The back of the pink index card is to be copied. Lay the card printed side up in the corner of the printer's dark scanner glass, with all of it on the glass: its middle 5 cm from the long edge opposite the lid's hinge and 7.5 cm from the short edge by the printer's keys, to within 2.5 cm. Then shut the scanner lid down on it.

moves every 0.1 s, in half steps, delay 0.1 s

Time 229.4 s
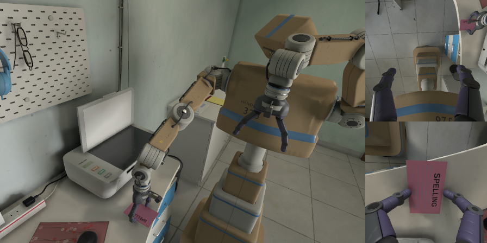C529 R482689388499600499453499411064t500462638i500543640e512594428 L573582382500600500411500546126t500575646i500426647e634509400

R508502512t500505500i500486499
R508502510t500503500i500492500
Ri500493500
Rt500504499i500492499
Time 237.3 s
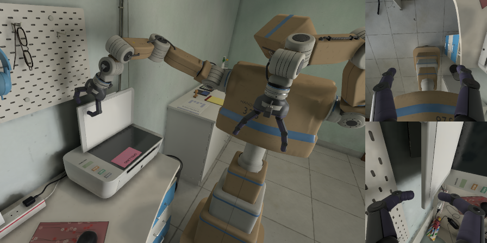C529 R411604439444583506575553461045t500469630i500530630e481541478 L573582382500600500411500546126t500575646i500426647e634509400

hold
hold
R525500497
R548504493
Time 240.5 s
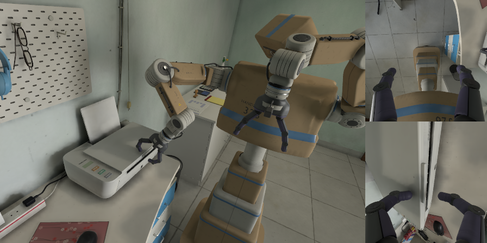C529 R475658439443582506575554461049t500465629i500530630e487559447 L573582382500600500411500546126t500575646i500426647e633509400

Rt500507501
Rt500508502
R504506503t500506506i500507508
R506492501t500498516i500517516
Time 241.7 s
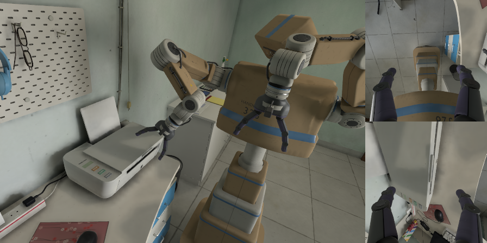C529 R482637436444583505575553461126t500425646i500574646e493539447 L573582382500600500411500546126t500575646i500426647e634509400

R504490501
hold
hold
hold
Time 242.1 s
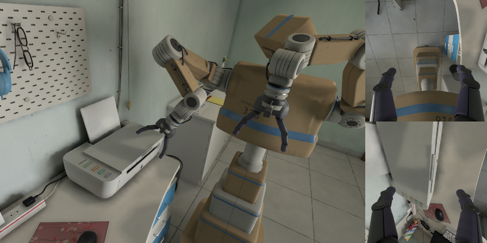C529 R482636435444583505575553461126t500425646i500574646e494537447 L573582382500600500411500546126t500575646i500426647e634510400

hold
hold
hold
hold
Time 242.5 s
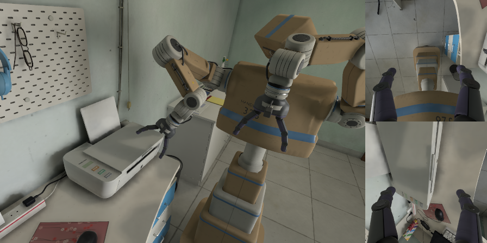C529 R482637435444583505575553461126t500425646i500574646e494537447 L573582382500600500411500546126t500575646i500426647e634509400

hold
hold
hold
hold
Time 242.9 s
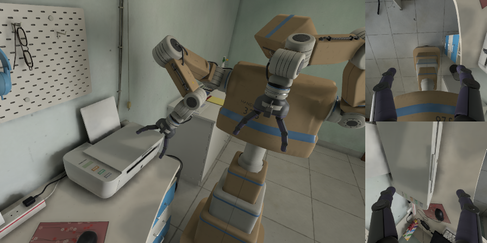C529 R482637435444583505575553461126t500425646i500574646e494537447 L573582382500600500411500546126t500575646i500426647e634509400

done
